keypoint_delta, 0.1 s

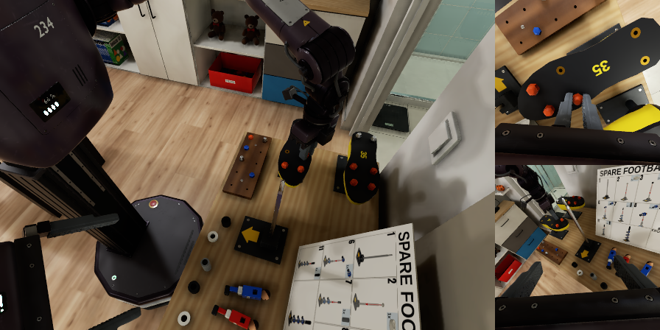R -165 335 85, 68 56 48, 35 33 -88, 110. L 158 519 418, 0 100 -1, 78 0 62, 14. Base. Camera 669, 0 81 59, 100 0 0

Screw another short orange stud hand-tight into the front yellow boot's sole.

R500500500501500500501500500 L500500500501501485499501517 B500500500
